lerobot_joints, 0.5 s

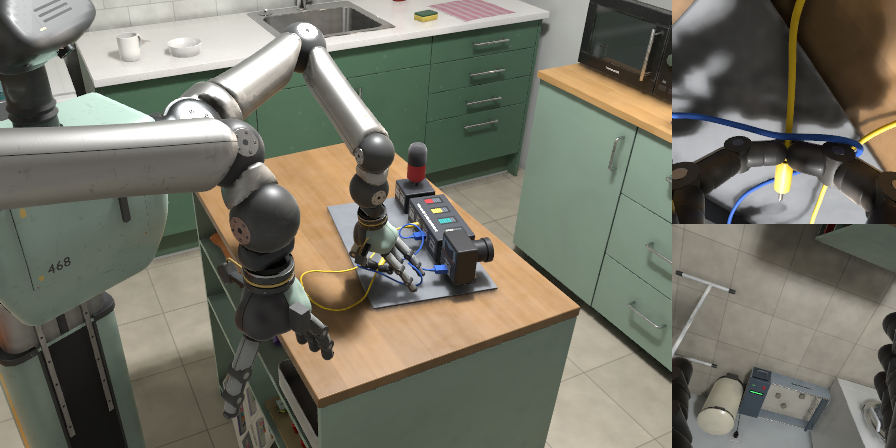R joints 130 4 -110 93 -71 39 89, 484 36 281, 0 0 -100, 0 100 0, 126, tips 0 -75 145, 23 74 147, 0 74 147, -23 74 147. L joints 44 108 -72 126 -67 -15 125, 252 563 32, -2 21 -98, -97 -25 -3, 0, tips 0 11 128, 23 -87 141, 0 -6 130, -23 -87 140. Torso joints 775. Base. Camera 946 -376 900, -55 63 -54, 76 65 0
{"right_j1.pos": 130.2, "right_j2.pos": 3.7, "right_j3.pos": -109.9, "right_j4.pos": 92.9, "right_j5.pos": -70.9, "right_j6.pos": 39.2, "right_j7.pos": 88.8, "right_grip.pos": 100, "right_thumb_x.pos": 0.0, "right_thumb_y.pos": -75.3, "right_thumb_z.pos": 145.1, "right_index_x.pos": 23.0, "right_index_y.pos": 73.6, "right_index_z.pos": 146.7, "right_middle_x.pos": 0.0, "right_middle_y.pos": 73.6, "right_middle_z.pos": 146.7, "right_ring_x.pos": -23.0, "right_ring_y.pos": 73.6, "right_ring_z.pos": 146.7, "left_j1.pos": 44.5, "left_j2.pos": 107.9, "left_j3.pos": -71.6, "left_j4.pos": 126.0, "left_j5.pos": -66.9, "left_j6.pos": -15.4, "left_j7.pos": 124.6, "left_grip.pos": 0, "left_thumb_x.pos": 0.0, "left_thumb_y.pos": 10.8, "left_thumb_z.pos": 128.1, "left_index_x.pos": 23.0, "left_index_y.pos": -86.7, "left_index_z.pos": 141.0, "left_middle_x.pos": 0.0, "left_middle_y.pos": -5.8, "left_middle_z.pos": 130.2, "left_ring_x.pos": -23.0, "left_ring_y.pos": -86.7, "left_ring_z.pos": 140.5, "t1.pos": 775.0, "forward.pos": 0.0, "left.pos": 0.0, "turn_left.pos": 0.0}

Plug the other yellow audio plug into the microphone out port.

{"right_j1.pos": 130.2, "right_j2.pos": 3.6, "right_j3.pos": -110.0, "right_j4.pos": 92.8, "right_j5.pos": -70.9, "right_j6.pos": 39.2, "right_j7.pos": 88.7, "right_grip.pos": 100, "right_thumb_x.pos": 0.0, "right_thumb_y.pos": -75.3, "right_thumb_z.pos": 145.1, "right_index_x.pos": 23.0, "right_index_y.pos": 73.6, "right_index_z.pos": 146.8, "right_middle_x.pos": 0.0, "right_middle_y.pos": 73.6, "right_middle_z.pos": 146.8, "right_ring_x.pos": -23.0, "right_ring_y.pos": 73.6, "right_ring_z.pos": 146.8, "left_j1.pos": 44.8, "left_j2.pos": 106.3, "left_j3.pos": -69.5, "left_j4.pos": 125.4, "left_j5.pos": -69.5, "left_j6.pos": -15.0, "left_j7.pos": 125.9, "left_grip.pos": 0, "left_thumb_x.pos": 0.0, "left_thumb_y.pos": 7.8, "left_thumb_z.pos": 127.2, "left_index_x.pos": 23.0, "left_index_y.pos": -89.6, "left_index_z.pos": 138.8, "left_middle_x.pos": 0.0, "left_middle_y.pos": 0.1, "left_middle_z.pos": 127.6, "left_ring_x.pos": -23.0, "left_ring_y.pos": -89.5, "left_ring_z.pos": 138.9, "t1.pos": 775.1, "forward.pos": -0.1, "left.pos": -0.2, "turn_left.pos": 0.0}
